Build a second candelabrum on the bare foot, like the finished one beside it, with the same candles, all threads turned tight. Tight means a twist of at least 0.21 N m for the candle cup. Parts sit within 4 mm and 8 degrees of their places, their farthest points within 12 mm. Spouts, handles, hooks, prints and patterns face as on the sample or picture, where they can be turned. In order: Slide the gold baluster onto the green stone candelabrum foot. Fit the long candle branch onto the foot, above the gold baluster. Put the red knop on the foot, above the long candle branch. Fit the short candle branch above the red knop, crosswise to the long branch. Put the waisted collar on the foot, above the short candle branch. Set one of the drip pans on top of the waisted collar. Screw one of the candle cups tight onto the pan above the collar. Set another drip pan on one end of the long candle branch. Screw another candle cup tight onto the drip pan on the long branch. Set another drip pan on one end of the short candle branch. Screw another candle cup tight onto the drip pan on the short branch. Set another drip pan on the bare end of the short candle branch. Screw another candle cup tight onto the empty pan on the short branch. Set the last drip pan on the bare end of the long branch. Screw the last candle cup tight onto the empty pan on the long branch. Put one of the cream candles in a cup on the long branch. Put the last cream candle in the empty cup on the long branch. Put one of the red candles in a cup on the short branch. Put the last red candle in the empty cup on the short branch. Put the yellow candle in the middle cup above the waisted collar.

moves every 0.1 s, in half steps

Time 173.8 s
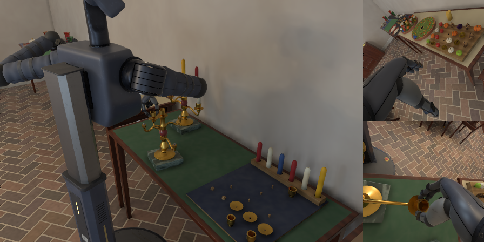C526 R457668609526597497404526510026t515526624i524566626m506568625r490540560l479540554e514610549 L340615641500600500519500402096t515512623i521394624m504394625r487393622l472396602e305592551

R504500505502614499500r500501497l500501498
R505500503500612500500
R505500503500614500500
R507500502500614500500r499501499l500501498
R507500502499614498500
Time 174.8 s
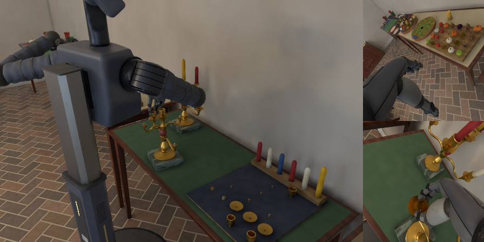C526 R458668609484597480559526576026t516526624i525566626m506567625r490542556l478542551e512619545 L340615642500600500519500402096t515512623i521394624m504394625r487393622l472396602e305592551

R503500495499604498500e471472537
R503500495500576500500e478480527
R503500497500536500500
hold
Rt500514496i498492498m501494498
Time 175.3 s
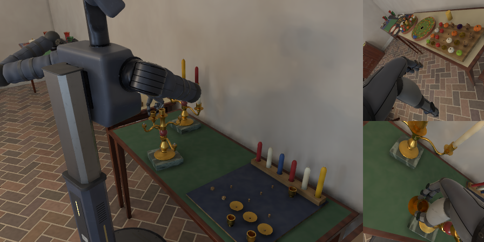C526 R458668609477597489587525543026t516526624i525566626m506567625r490542556l478542551e507616550 L340615641500600500519500402096t515512623i521394624m504394625r487393622l472396602e305592551

hold
Rt500507499i499496499m500497499
R500500500498496501500t501500500i501500500m499500500
R499500498500490500500t500499500i500502500m499502500
R499498498500482500500t500498500i500503500m500503500
R500500500501452502500t500498500i500503500m500503500
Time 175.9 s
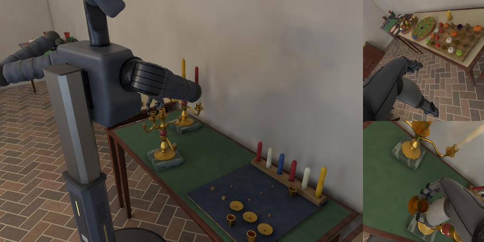C526 R458668609478597487583525549030t516524625i525568626m506569625r490542556l478542551e508615550 L340615641500600500519500402096t515512623i521394624m504394625r487393622l472396602e305592551

R497500503500414503500e544472486
R497500503500390500500i500501500m500501500
R497498503500382500500i499501500r500500503l500499503
R496498501501380502500t499500500r500499504e540470485
R494498500501380502500r500499503
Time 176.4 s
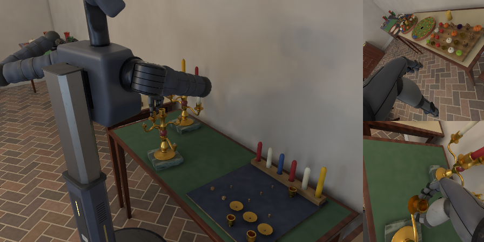C526 R458668609498596474507526596033t516522625i524571626m506571625r490542558l478541553e519607546 L340615641500600500519500402096t515512623i521394624m504394625r487393622l472396602e305592551

R496500498501386502500r500497504l501498503
R496500498501392502500r500498504l501498503e511470504
R497498500500396500500
R497498497500398500500r500500502l500500502
R497500497498398501500
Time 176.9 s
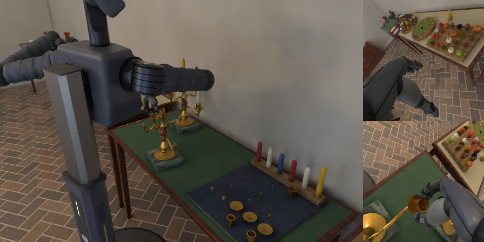C526 R458668609522596484423527557034t515522625i524571626m506571625r490540563l479539557e521601548 L340615641500600500519500402096t515512623i521394624m504394625r487393622l472396602e305592551

R497500497498394501500r500501501l500500502
R499500496501392502500r500501501
R500500494501388502500
R502500496500384500500r500500501
R502500496500382500500r500500501
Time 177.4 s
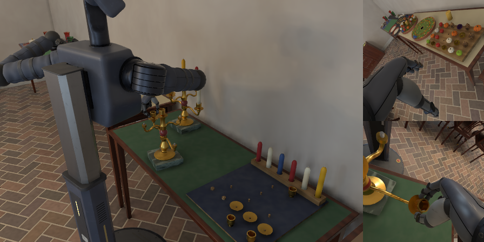C526 R458668609524597509410526464034t515522625i524571626m506571625r490540565l478539559e511603554 L340615641500600500519500402096t515512623i521394624m504394625r487393622l472396602e305592551

R502500496500380500500e450506524
R503500497500380500500
R503500497500384500500l500500501
R504498499502400499500
R504500499500420500500e482498507
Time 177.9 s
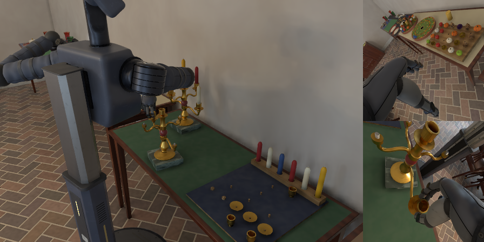C526 R458668609503597526487526404034t515522625i524571626m506571625r490540565l478539559e500602559 L340615641500600500519500402096t515512623i521394624m504394625r487393622l472396602e305592551

R503500500500452500500
R502500499500482500500l501500500
R500500500
hold
Rt500503500i500496500m501498500
R500500500500502500500t500506500i500494500m501495500
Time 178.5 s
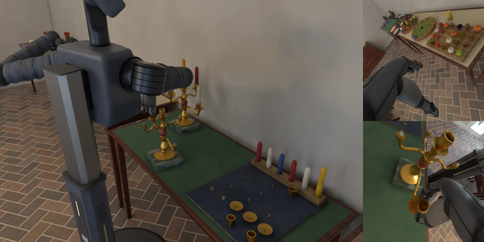C526 R458668609498597526508526404033t515523625i524570626m506570625r490540566l479539560e499602560 L340615641500600500519500402096t515512623i521394624m504394625r487393622l472396602e305592551

R502500499500504500500i500494500
R500500500500510500500t500501500i500499499m500498500
R500500500500522500500t500506499i499496499
R498500501500556500500t501512497i499494498m499496498r500500498l500500498
R497500503500592500500t502516496i499492498m499493497r500500497
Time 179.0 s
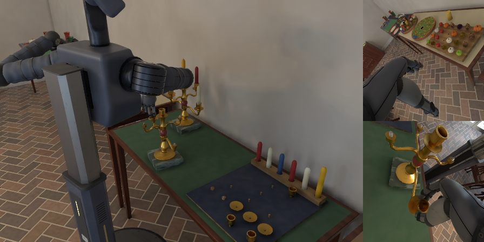C526 R458668609504597525487526404027t514526625i524567626m507569625r490540565l479539559e500603559 L340615641500600500519500402096t515512623i521394624m504394625r487393622l472396602e305592551

R496500501500612500500l501500497
R497500503500618500500i499491498m500492497r500500497l501501497e539522472
R498500504502618499500m500492498r500500497
R498500504502618499500i498491498l500500498
R500500506501618502500r500500497l500500498
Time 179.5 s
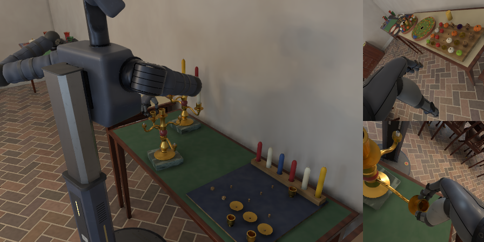C526 R457668609525596509410526466026t515527624i525566626m507568625r490540561l479540555e509610552 L340615641500600500519500402096t515512623i521394624m504394625r487393622l472396602e305592551

R502500506501618502500e544516462
R504500505502618499500r500501497l500501498
R504500505499616498500
R504500505500614500500
R505500503500612500500r499501499l500501498
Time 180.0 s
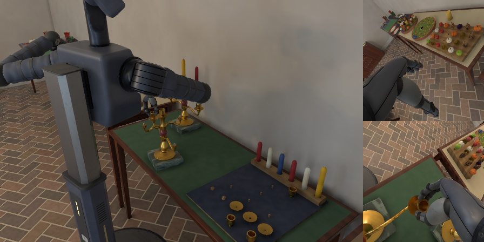C526 R457668609519597483427526564026t515526624i524567626m507568625r490541557l479540553e518615543 L339615641500600500519500402096t515512623i521394624m504394625r487393622l472396602e305592551

R507500502499614498500
R507502502499616498500
R507502499499618498500r500501499
R507500499499620498500
R506500498499618498500e462514520
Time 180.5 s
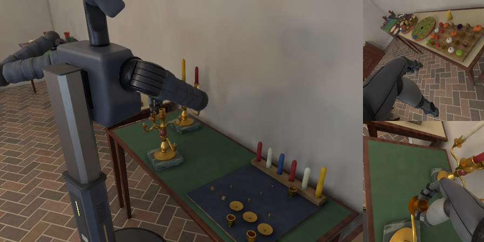C526 R457668609493597475522526594026t516526624i524567626m507568625r490542556l478541551e513622541 L339615641500600500519500402096t515512623i521394624m504394625r487393622l472396602e305592551

R505500496499616498500e476474536
R505500496499612498500e483448548
R503500495497608500500e475458542
R503500495498582501500e476476528
R502500496500540500500
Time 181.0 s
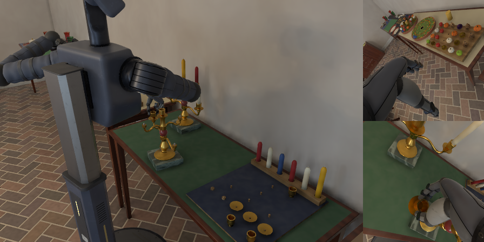C526 R458668609476597491590526535026t516526625i524566626m506567625r490542556l478541551e507615551 L340615642500600500519500402096t515512623i521394624m504394625r487393622l472396602e305592551

hold
hold
R502500499498500501500
hold
hold
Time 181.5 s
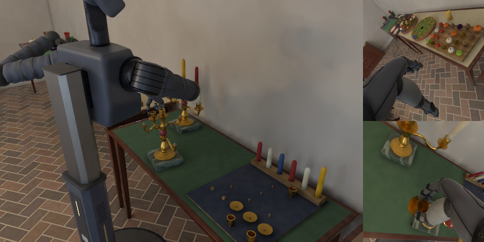C526 R458668609476597492592526530026t516526625i524566626m506567625r490542556l478541551e506614551 L340615642500600500519500402096t515512623i521394624m504394625r487393622l472396602e305592551

R500500497500498500500t500508498i499496499m500497499
R500500497500494500500t501500500i500499500m500499500
R502500499498486501500t500499500i500502500m500502500
R500500500500472503500t500497500i500503500m500503500
R498500501501438502500t499498500i500503500m500504500e532478494
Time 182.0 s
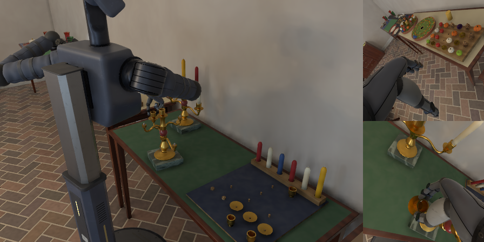C526 R458668609477597488585526545031t516523625i524569626m507569625r490542556l478541551e508614551 L340615641500600500519500402096t515512623i521394624m504394625r487393622l472396602e305592551

R497500503500406500500i500502500m500502500
R497498503500390500500i500502500e543490477
R497498503501386502500r500498503l501498502
R497500500501386502500t500501500i500501500r500498506l500498505
R497500500500386500500r500498505
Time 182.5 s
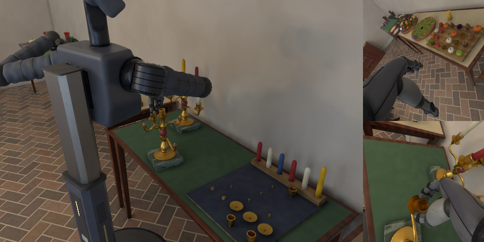C526 R458668609499596474506526596034t516522625i524571626m507571625r490540560l478539554e518609546 L340615641500600500519500402096t515512623i521394624m504394625r487393622l472396602e305592551

R494500500500388500500
R494498500501390502500t499500500r500500502l501500502
R496498498500392503500r500500502
R499500498501396502500r500500502l501500502
R499500498501396502500r500500502l500500502
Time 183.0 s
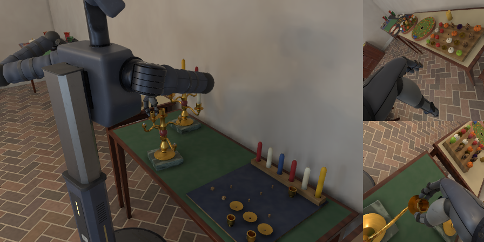C526 R458668609521597485422526557034t515523625i524571626m507571625r490540564l479539557e521604546 L340615641500600500519500402096t515512623i521394624m504394625r487393622l472396602e305592551

R499500496500396500500r500500502
R499498496500394500500r500500502l500500502e470494526
R499500496500388500500
R500500494500386500500
R500500494500386500500
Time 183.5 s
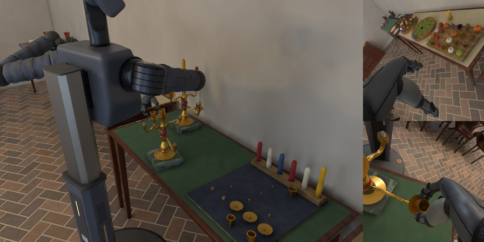C526 R458668609524597509411526463034t515523625i524571626m507571625r490540566l479539559e512603553 L340615641500600500519500402096t515512623i521394624m504394625r487393622l472396602e305592551

R503500497501386502500e452502527
R503500497500384500500
R505500496500384500500
R504498499502386499500
R504500499502400499500e473500512
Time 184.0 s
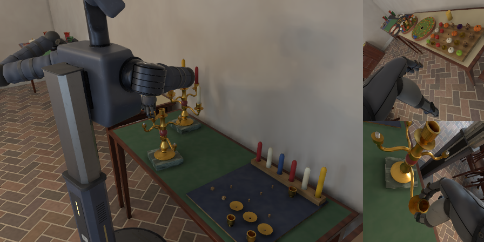C526 R458668609503596526489526404034t515523625i524571626m507571625r490540566l479539560e501602559 L340615641500600500519500402096t515512623i521394624m504394625r487393622l472396602e305592551

R503500500500424500500
R503500500500454500500
R503500500
R500500500500496500500
hold
hold
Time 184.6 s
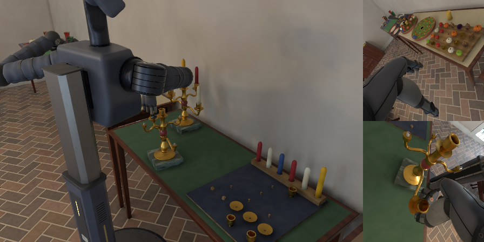C526 R458668609495597526517526405034t515523625i524571626m507571625r490540566l479539560e499602560 L340615641500600500519500402096t515512623i521394624m504394625r487393622l472396602e305592551

R502500499500502500500t500506500i500494500m500495500
R502500499500506500500
R500500500500514500500t500506500i500494500m500495500
R500500500500526500500t500503499i499498499m500499499
R497500500500560500500t501508498i499496499m500496499r500500499l500500499
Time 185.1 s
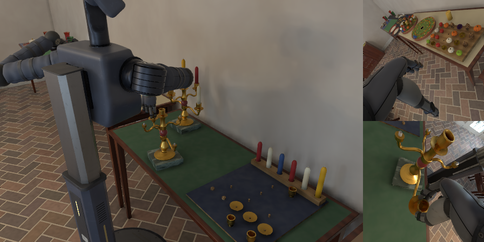C526 R458668609500597526501526403028t514525625i524567626m507569626r490540566l479539559e499603560 L340615641500600500519500402096t515512623i521394624m504394625r487393622l472396602e305592551

R496502501500594500500t502514496i499494498m499494497r500500497l501500497
R496500501500610500500t503517496i499492498m499492497e526522481
R497500503500614500500t503513497r500500497
R497500503500614500500t502511497i499494498m500494498r500500497l501501497
R498500504500614500500e544520468
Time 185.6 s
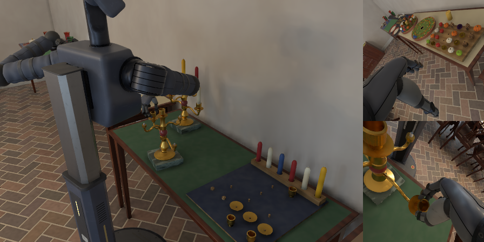C526 R457668609522597513418526449026t514527624i524567625m506568625r490540561l479540555e506609554 L340615641500600500519500402096t515512623i521394624m504394625r487393622l472396602e305592551

R500500506500614500500r500500497
R501500504500614500500t502512497i499493499m500493498r500500497l500500498
R501500504502612499500t502510498m500494498l500500498
R504500505502612499500t502511498r500501497l500500498
R504500505500614500500t502512497i498492498m500493498l500501498
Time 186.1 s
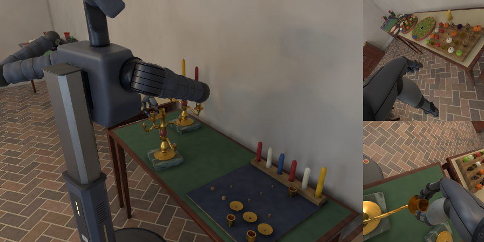C526 R457668609523597487415526546026t515527624i525567626m507568625r490540558l479540552e516614545 L340615641500600500519500402096t515512623i521394624m504394625r487393622l472396602e305592551

R505500503500614500500t501511497i498493498
R505500503500614500500t501510498m500494498r499501499
R507500502500616500500r499502499l500501499e495518491
R506500500500616500500
R506500500499614498500t501511497
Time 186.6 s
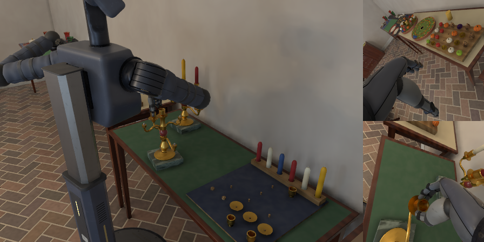C526 R457668609500597474499526597026t515527625i524567626m507568625r490542556l478542551e517620541 L340615641500600500519500402096t515512623i521394624m504394625r487393622l472396602e305592551

R507500499499614498500
R506500498499614498500e467502523
R505500496500614500500e480464541
R505500496499610498500e481452545
R505500496499588498500e477466535
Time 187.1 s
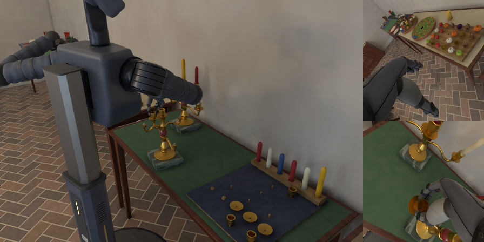C526 R458668609478597486582526551026t515526624i524567625m507568625r490543556l478542551e509618548 L340615642500600500519500402096t515512623i521394624m504394625r487393622l472396602e305592551

R503500497500562500500e484476524
R503498497500532500500t500513497
Rt501511498i499494499
Rt501513497
Rt501515496i499493498m499494498
